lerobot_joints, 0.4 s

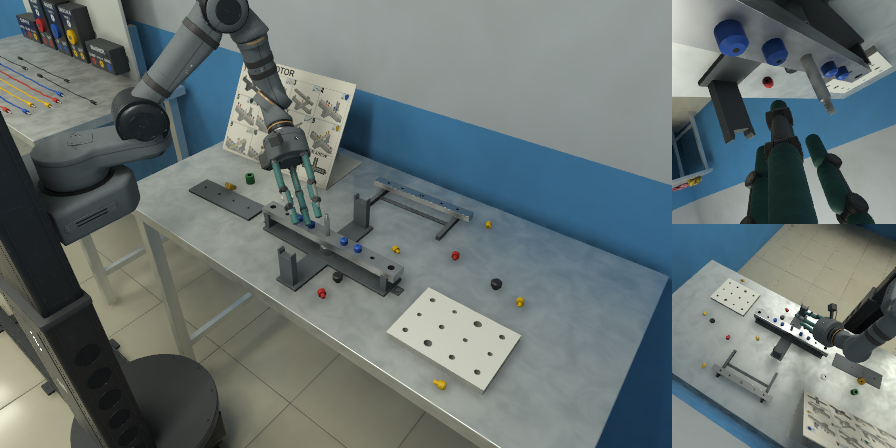R joints 25 -1 39 127 -92 65 -52, 355 -393 126, -40 -69 -61, 92 -31 -25, 44. Torso joints 797. Base. Camera -277 -1012 777, 61 51 -61, 64 -77 -1
{"j1.pos": 25.2, "j2.pos": -0.7, "j3.pos": 39.5, "j4.pos": 127.3, "j5.pos": -92.4, "j6.pos": 64.6, "j7.pos": -52.0, "grip.pos": 34, "t1.pos": 796.6, "forward.pos": 0.0, "left.pos": 0.0, "turn_left.pos": 0.0}

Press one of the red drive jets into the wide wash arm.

{"j1.pos": 33.9, "j2.pos": 5.5, "j3.pos": 31.1, "j4.pos": 126.9, "j5.pos": -82.6, "j6.pos": 45.9, "j7.pos": -30.8, "grip.pos": 34, "t1.pos": 796.6, "forward.pos": 0.0, "left.pos": 0.0, "turn_left.pos": 0.0}
